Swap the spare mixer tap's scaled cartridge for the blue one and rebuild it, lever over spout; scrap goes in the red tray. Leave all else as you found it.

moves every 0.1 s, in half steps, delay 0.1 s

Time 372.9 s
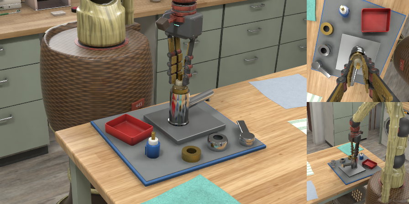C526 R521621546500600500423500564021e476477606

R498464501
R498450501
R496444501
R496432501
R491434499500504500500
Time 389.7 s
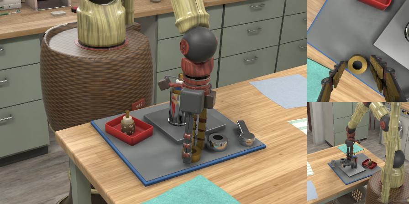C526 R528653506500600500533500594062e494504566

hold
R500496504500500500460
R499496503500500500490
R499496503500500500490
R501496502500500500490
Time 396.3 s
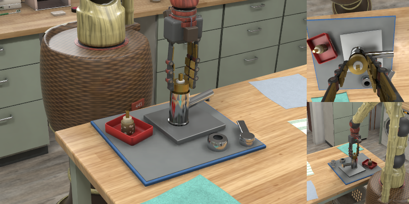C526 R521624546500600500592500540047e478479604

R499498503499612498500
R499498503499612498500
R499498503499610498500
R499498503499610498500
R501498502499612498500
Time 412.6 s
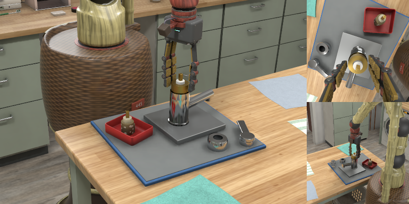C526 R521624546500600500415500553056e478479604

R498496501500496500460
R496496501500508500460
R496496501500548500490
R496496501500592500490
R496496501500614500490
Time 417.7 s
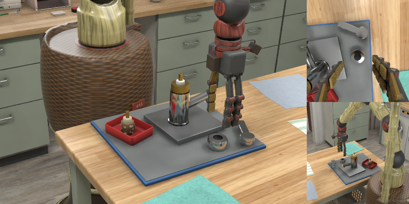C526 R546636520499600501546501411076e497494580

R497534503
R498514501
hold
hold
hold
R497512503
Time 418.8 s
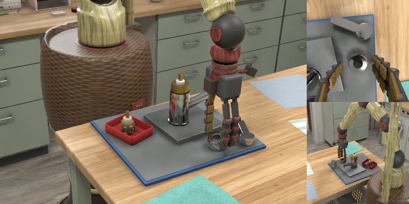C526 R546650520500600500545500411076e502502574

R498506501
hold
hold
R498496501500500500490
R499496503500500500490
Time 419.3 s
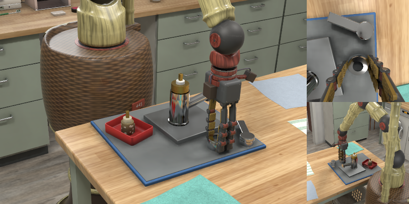C526 R546653520500600500545500411053e503503573

R499498503500500500490
hold
R498496501
hold
hold
R500476500
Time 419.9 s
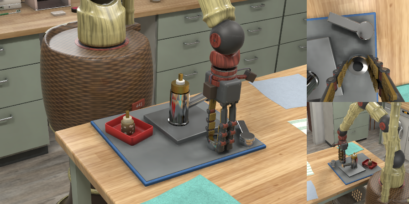C526 R546653520500600500545500411052e503503573

R500452500500498500500
R498422501499492498500
R497404503500486500500
R497388503500482500500
R496382506501476502500
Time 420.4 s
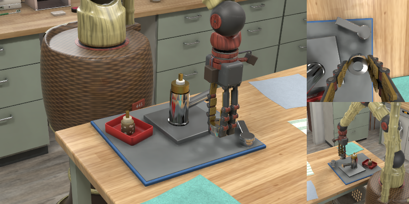C526 R546639520501600500550499414052e498495579

R485382516501472502500
R471388532501470502500
R449410553501468502500
R434432569503468501500
R425462579503470501500
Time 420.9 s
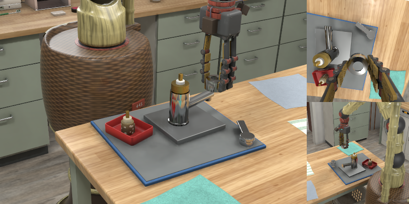C526 R540610526500600499570499429052e486481595

R425486579501474502500
R434508569501478502500
R447522554503482501500
R469540531503486501500
R488550513501490502500
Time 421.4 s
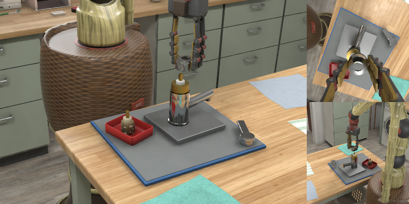C526 R523608545501600499585499447052e472475611

R497544503501494502500
R496528501
R496510501
R495502504
hold
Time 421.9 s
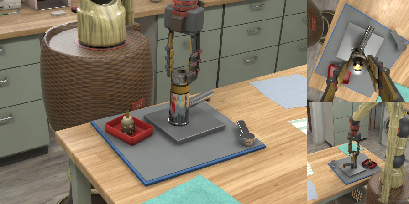C526 R522618546500600500587500451052e475477608

hold
hold
hold
R498506501
R497518499
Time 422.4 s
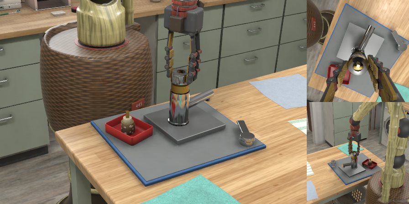C526 R521618547500600500587500451052e475477608

R497526499
R497532499
R497542499
R496542501
R494526507
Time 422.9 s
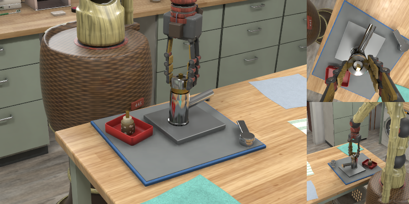C526 R521623546500600499587500451052e478479604

R495520508
R495522508
hold
hold
R498508505
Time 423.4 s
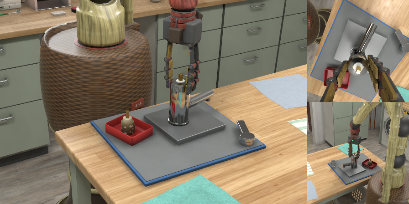C526 R521625546500600499587499451052e478479603

R499496503
R499492503
hold
hold
R499494503503500501511
R499496503
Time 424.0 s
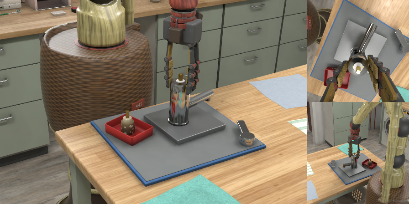C526 R521625546500600499587499451052e478479604

hold
hold
hold
hold
hold
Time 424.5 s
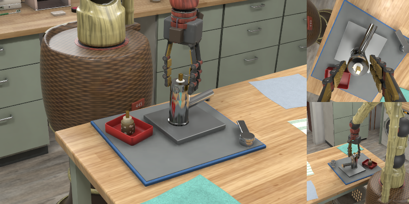C526 R521625546500600500587500451063e478479604

R498494501
R498476501
R498452501499498498497
R500428500499490498500
R506418498500482500500
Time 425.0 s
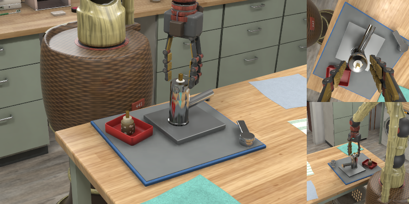C526 R521619546500600500588500452063e476478606

R527436488501476502500
R552464474501472502500
R581494459500470500500
R601512451500468500500
R609524449500466500500
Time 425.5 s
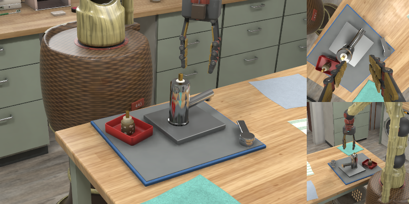C526 R535608540500600500597500475060e478477606

R608530451499466498500
R598548455499468498500
R587566459499472498500
R567588468499480496500
R545596479499486496500
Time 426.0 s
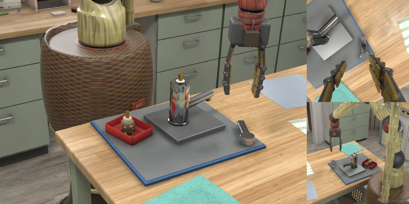C526 R562622528499600501600501503060e499489588

R520590490
R507574495497496497500
R498552501
R496534501
R498514501
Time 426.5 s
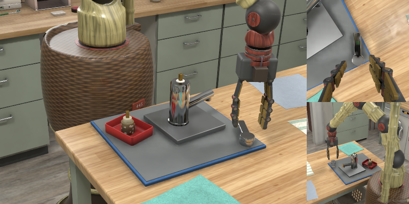C526 R566642526500600500600500508060e510501580

Re514506486
hold
hold
R497512499
R497526499500500500492
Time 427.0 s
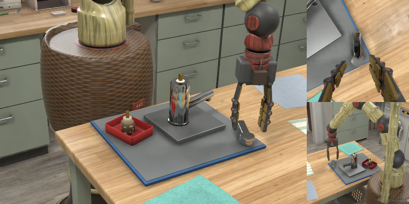C526 R567643525500600500600500508060e511502579

R497538499
R498536501500498500469
R496528501
R496516501
R498506501
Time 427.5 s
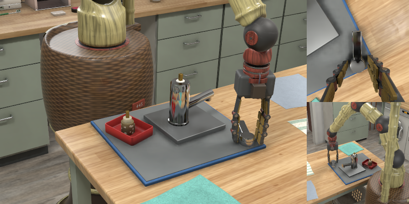C526 R566653525499600500600501509048e514507576

R498500501
hold
R498498501500500500490
R498498501500500500490
hold
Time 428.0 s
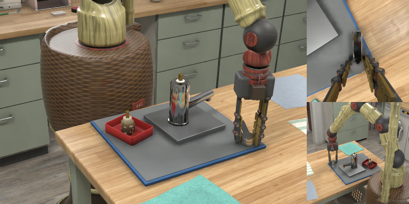C526 R566653525499600500600501509038e514507575

hold
hold
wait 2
R498476501
R498450501500502500500
R498416501499512498500
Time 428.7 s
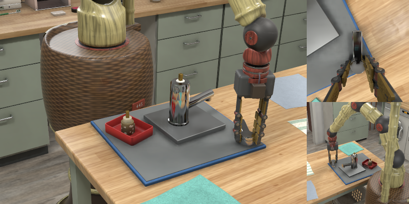C526 R567651525500600500600500509038e514507576

R496396501502522499500
R497378499502528499500
R497374499500532500500
R498370501500536500500
R494372502503538501500
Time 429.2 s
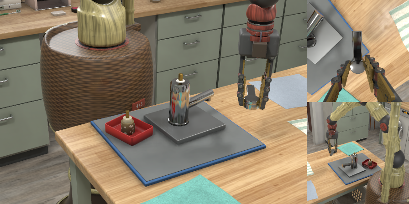C526 R566622525501600499599499486038e505493584

R480380510503540501500
R459398517500544500500
R433432532500548500500
R411468542502548499500
R398508547503544501500
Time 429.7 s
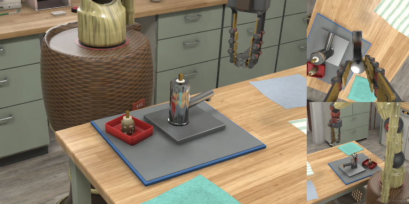C526 R556598530501600499586499449038e492481596

R394530548503538501500
R398542547501534502500
R405540544501532502500
R420534538501526502500
R437528530501520502500
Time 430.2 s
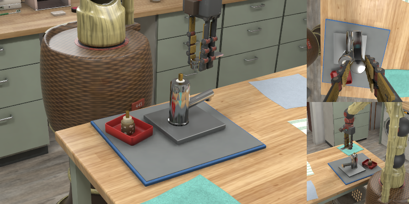C526 R530607542500600500564500423038e477476607

R456518521500514500500
R471510513500510500500
R483502506
hold
hold
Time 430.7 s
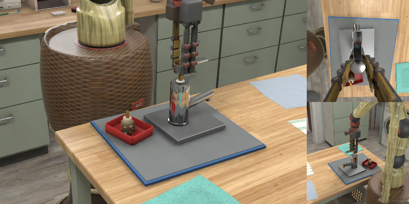C526 R521611546500600500556500417038e473475611

hold
R499502503500502500500
R499508503500504500500
R499512503
R498510501
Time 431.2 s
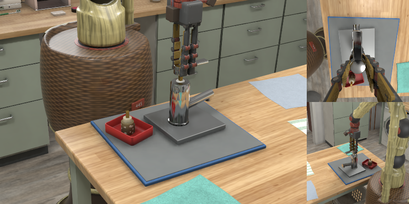C526 R522613546500600500555500416038e473475610

hold
hold
hold
R499510503
R497522503
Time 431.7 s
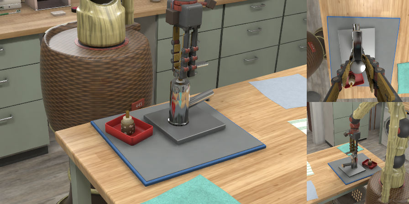C526 R522614546500600500555500416038e474476609

R496528506
R494526507
R495528508
hold
hold
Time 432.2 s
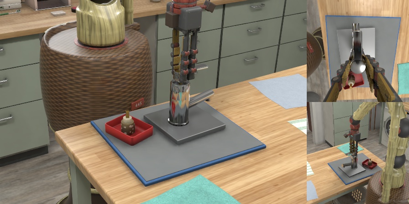C526 R522616546500600499555499416038e475476608

R498510505
R499496503
R499492503
hold
hold
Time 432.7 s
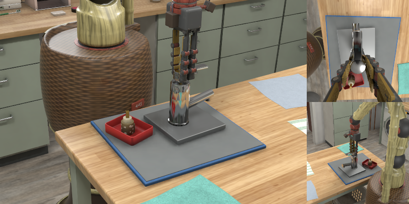C526 R522616546500600499555499416038e474476609

R499494503503500501511
R499496503
hold
hold
hold
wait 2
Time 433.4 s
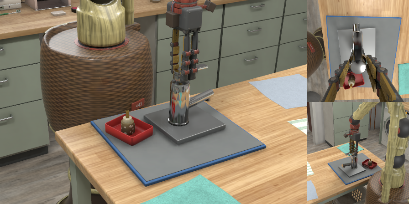C526 R522616547500600500555500416049e474476609

R497494499500500500511
R498474501
R498450501500500500540
R496420501500500500540
R496402501500500500533
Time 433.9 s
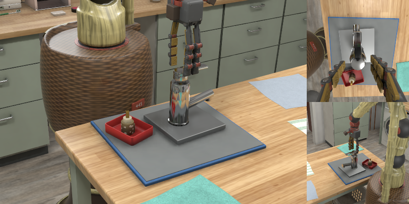C526 R522609546499600500555500416072e473475611

R496402501
R498418501
R500440500
R498462501
R498480501
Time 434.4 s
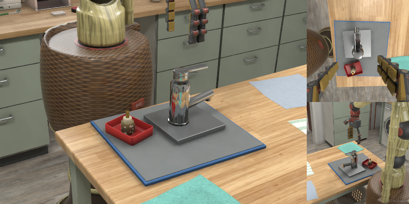C526 R522588547500600500555500416100e466471620

hold
hold
R496498501
hold
hold
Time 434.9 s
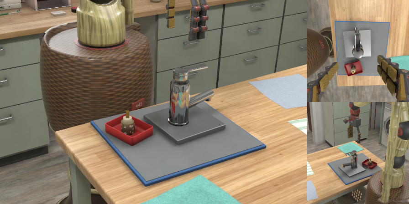C526 R522587547499600500555500416100e465471621

hold
hold
hold
hold
hold
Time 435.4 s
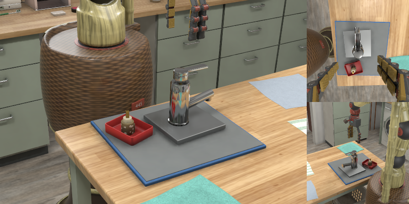C526 R521587547499600500555500416100e465471621

done
